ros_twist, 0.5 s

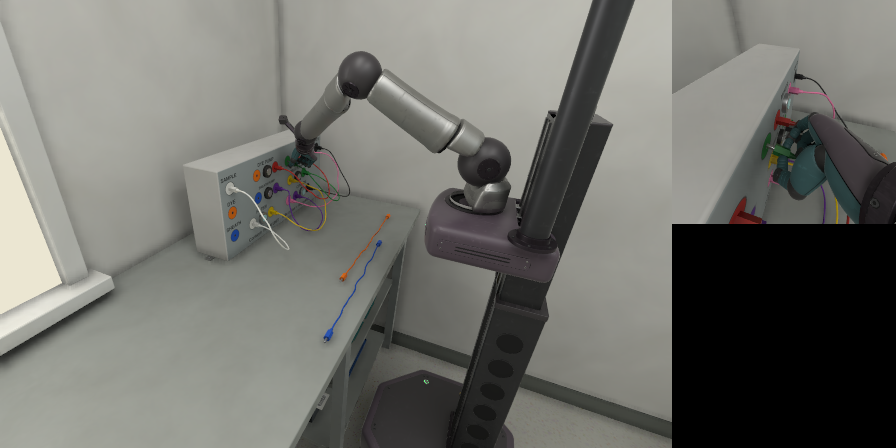R 710 -227 1056, 54 -3 -84, -5 -100 1, 3, tips 18 34 106, 18 58 107, 6 45 62, -10 44 55, -23 43 50. Base. Camera 74 862 1455, 34 -82 -45, -92 -40 4

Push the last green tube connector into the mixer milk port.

twist: {linear: {x: 0.011, y: 0.004, z: 0.011}, angular: {x: 0.00, y: 0.00, z: 0.00}}
gripper: {position: 0.000}
thumb: {thumb_x: 0.001, thumb_y: 0.013, thumb_z: -0.011}
index: {index_x: 0.002, index_y: -0.009, index_z: -0.008}
middle: {middle_x: 0.000, middle_y: 0.000, middle_z: 0.002}
ring: {ring_x: 0.000, ring_y: 0.000, ring_z: 0.000}
little: {little_x: 0.001, little_y: -0.002, little_z: 0.002}
cmd_vel: {linear: {x: 0.000, y: 0.000}, angular: {z: 0.000}}
